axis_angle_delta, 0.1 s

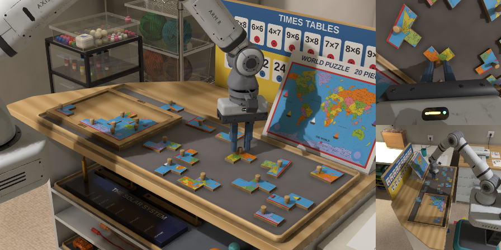R 566 -287 34, 0 1 -100, -84 54 1, 22. Base. Camera -355 -1034 667, 63 64 -44, 71 -71 0

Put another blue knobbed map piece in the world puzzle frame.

position: -0.1 0.0 -0.6; rotation: -0.49 -0.87 -0.07 0.1
base: 0.0 0.0 0.0
